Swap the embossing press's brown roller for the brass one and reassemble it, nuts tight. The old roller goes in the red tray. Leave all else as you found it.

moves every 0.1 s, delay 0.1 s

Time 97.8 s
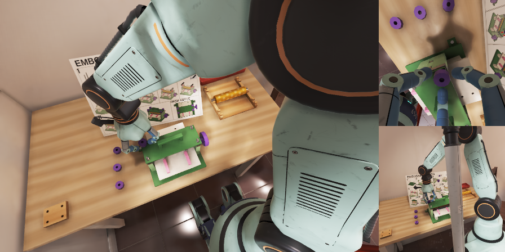C559 R463626312500600500561500579035t500474647i522513647m480514646e524510279 E478560

R500503500500558500500t500506500i496497500m504497500
R500503500500557500500m505497500
R500503500500553500500t500506500i496497500
R500502500500534500500t500506500i495498500m504497500
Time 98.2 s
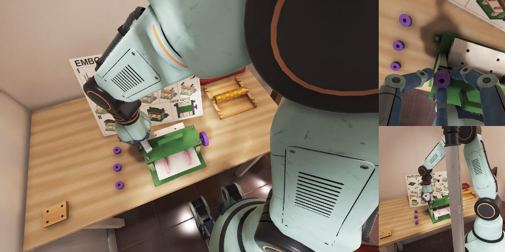C559 R463627312500600500600500503029t500478647i520511647m480511647e524510280 E478560

Rt500500499i495498500m504497500
Rt500504498i496498498m503498498
R500500500500500500500t500509496i491495495m509495495
Rt500514494i485492491m514491491
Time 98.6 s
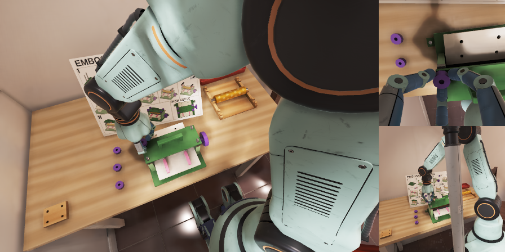C559 R463627312500600500596500473023t500481647i517509647m483510646e524510280 E478560

Rt500514493i484491491m515491491
R500500500500496500500t500513494
R500499500500475500500t500511495i488492493m512492493
R500499500500454500500t500509496i490493495m510493495
R500499500500445500500
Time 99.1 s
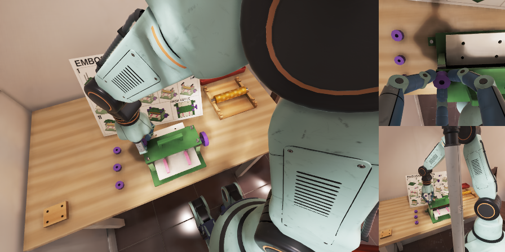C559 R463627312500600500599500489021t500482646i516510646m484510646e524510280 E478560

R500499499500442500500t500511495i488492493m513492493
R500499499500441500500t500512494i486490492m515491492
R500499500500442500500t500513494
R501499500500442500500
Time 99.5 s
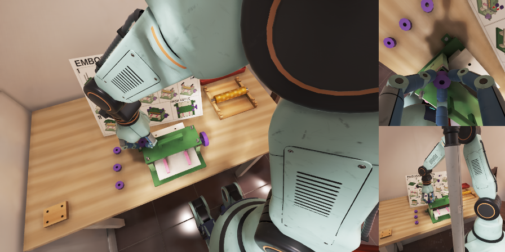C559 R463627312500600500573500568022t500482646i516510646m484510646e524510280 E478560

R501499500500441500500
R500499500500442500500
R500499500500442500500
R500499500500442500500
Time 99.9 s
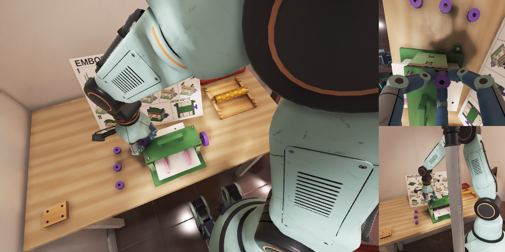C559 R463627312500600501494499600021t500482646i516510646m484510646e524510280 E478560

R500499500500442500500
R500499500500442500500
R500499500500442500500
R500499500500442500500
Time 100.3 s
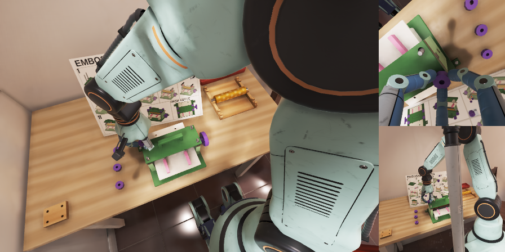C559 R463627312500600500419500559021t500482646i516510646m484510646e524510280 E478560

R500499500500442500500
R500499500500441500500
R500499500500442500500
R500499500500442500500
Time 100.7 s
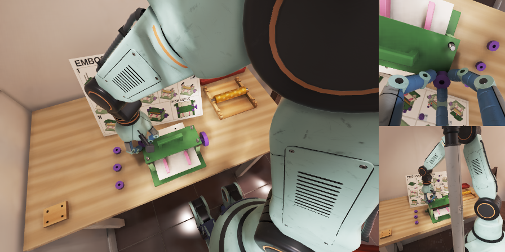C559 R463627312500600500403500476021t500482646i516510646m484510646e524510280 E478560

R500499500501442500500
R500499500501441500500
R500499500500442500500
R500499500500442500500
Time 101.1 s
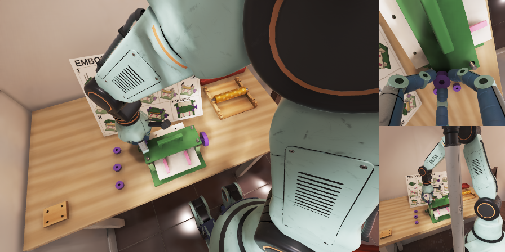C559 R463627312500600500457500410021t500482646i516510646m484510646e524510280 E478560

R500499500500441500500i486489492
R500499500500441500500
R500499500500446500500t500509496i489492494m511493494
R500499500500466500500t500503499i496497498m504497498
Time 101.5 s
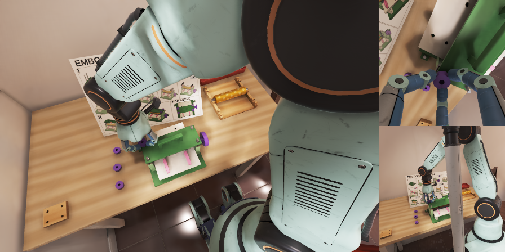C559 R463627312500600500543500410021t500482646i517509646m484510646e524510280 E478560

R500499500500486500500t500499500i501501500m499500500
R500498500500498500500t500497500i503502500m497502500
R500498500500505500500t500495500i504502500m496503500
R500497500500526500500t500494500i505503500m495503500
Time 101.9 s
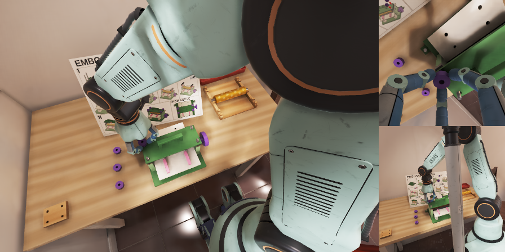C559 R463627312500600500568500427026t500480647i518511646m482511646e524510280 E478560

R500496500500547500500i504502500
R500497500500557500500i502501500
R501499499500558500500
R500500500500557500500
